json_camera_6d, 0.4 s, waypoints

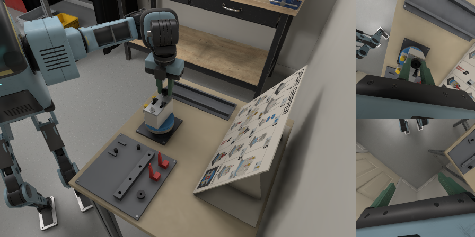R -507 38 445, -3 68 74, 88 -33 34, 110. L -43 -94 842, -2 68 74, 94 27 -21, 24. Base. Camera 1554, 3 -68 -74
{"right": {"position": [-0.507, 0.038, 0.445], "rotation": [-0.471, -0.659, 0.587, 0.882, -0.331, 0.336], "gripper": 0.110}, "left": {"position": [-0.043, -0.094, 0.842], "rotation": [0.340, -0.687, 0.642, 0.940, 0.267, -0.213], "gripper": 0.024}, "base": [0.000, 0.000, 0.000]}

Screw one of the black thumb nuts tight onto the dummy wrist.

{"right": {"position": [-0.507, 0.038, 0.445], "rotation": [-0.471, -0.659, 0.587, 0.882, -0.331, 0.336], "gripper": 0.110}, "left": {"position": [-0.044, -0.090, 0.845], "rotation": [0.340, -0.687, 0.642, 0.940, 0.267, -0.213], "gripper": 0.014}, "base": [0.001, 0.000, 0.000]}
